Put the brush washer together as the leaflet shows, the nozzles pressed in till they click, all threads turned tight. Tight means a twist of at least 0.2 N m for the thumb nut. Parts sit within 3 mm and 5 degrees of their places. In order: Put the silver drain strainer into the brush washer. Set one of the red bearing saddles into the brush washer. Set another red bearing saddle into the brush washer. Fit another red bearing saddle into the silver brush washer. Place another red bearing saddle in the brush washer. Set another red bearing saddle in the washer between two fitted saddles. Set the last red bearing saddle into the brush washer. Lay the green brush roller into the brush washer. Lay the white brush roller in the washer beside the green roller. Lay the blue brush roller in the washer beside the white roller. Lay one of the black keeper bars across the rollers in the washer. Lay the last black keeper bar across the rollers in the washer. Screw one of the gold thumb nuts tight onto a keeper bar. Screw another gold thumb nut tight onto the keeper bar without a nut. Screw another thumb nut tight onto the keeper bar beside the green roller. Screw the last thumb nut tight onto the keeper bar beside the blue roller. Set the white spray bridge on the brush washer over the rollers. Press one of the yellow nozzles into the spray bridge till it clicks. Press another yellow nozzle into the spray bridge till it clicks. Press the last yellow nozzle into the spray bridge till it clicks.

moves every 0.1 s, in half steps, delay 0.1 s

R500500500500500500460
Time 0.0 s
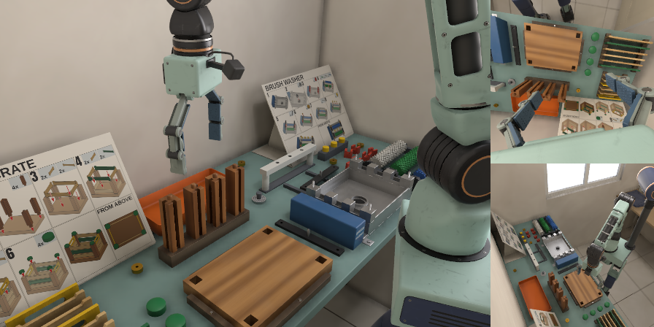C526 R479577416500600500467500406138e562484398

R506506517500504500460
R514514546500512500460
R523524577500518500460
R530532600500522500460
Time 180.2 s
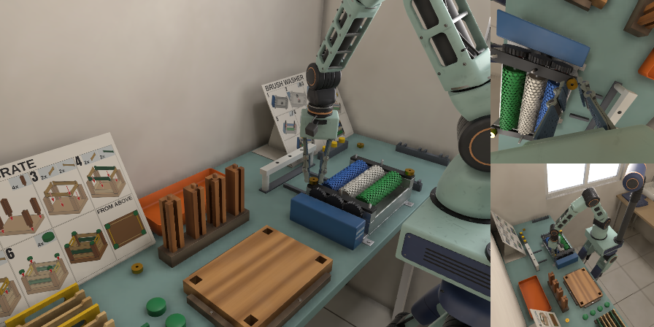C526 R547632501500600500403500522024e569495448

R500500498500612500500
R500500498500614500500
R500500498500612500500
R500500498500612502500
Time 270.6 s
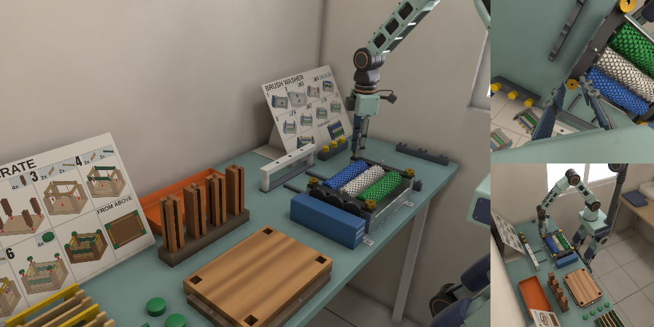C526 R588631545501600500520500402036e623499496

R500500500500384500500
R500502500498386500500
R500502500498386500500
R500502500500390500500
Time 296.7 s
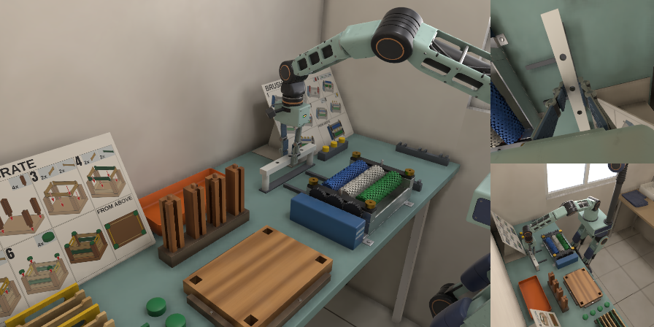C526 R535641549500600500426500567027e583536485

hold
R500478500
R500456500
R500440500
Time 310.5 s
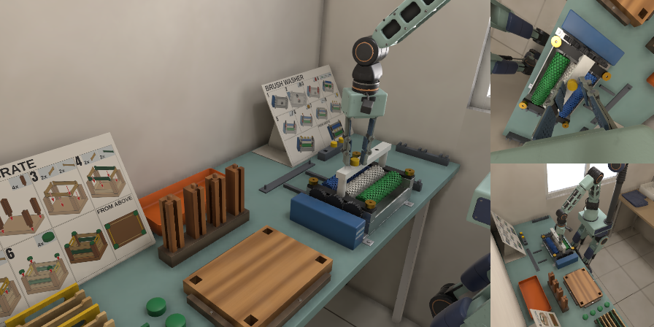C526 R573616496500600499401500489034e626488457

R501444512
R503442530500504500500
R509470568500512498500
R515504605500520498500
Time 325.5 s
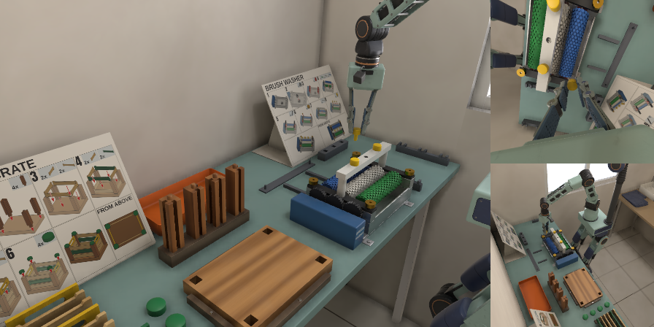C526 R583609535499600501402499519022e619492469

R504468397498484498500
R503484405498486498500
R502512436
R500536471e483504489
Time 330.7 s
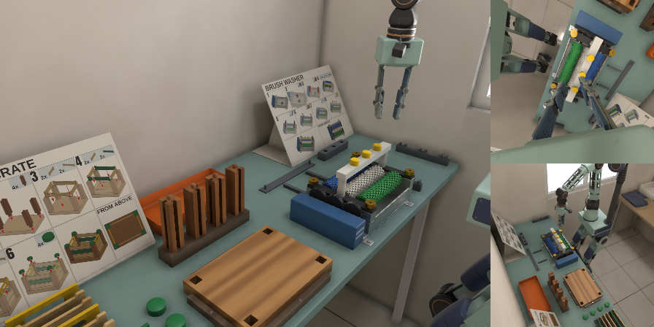C526 R592585503500600499400500506034e662481464

hold
hold
hold
hold
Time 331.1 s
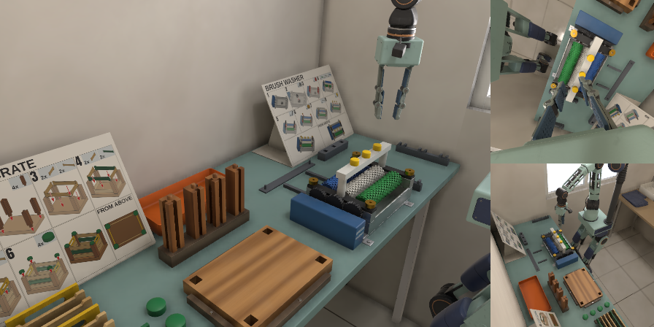C526 R592585503500600499400500506034e662481464

done
